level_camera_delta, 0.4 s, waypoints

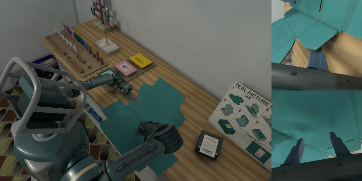R 28 1054 663, -16 86 48, -96 -2 -28, 60. L -6 1061 892, 60 49 -63, -27 86 43, 0. Base. Camera 1941, 0 73 68, 100 0 0

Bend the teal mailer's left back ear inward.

R517505485487463490500 L499503504 B500500500
